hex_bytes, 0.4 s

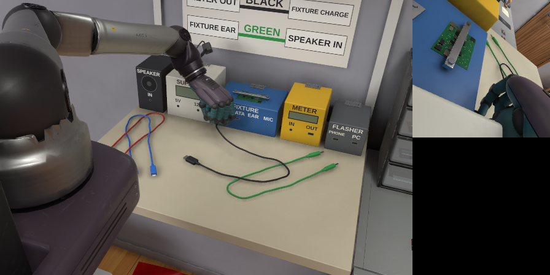R 36 551 889, 1 100 -7, 84 -5 -54, 0, tips 15 39 106, 20 52 109, 7 45 63, -10 43 56, -22 42 51. Base. Camera 579, 1 55 83, 100 -1 0

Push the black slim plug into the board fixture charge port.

8397EB7EF7977F57FDFF7800800800800800800800800800800800800800800800800800800
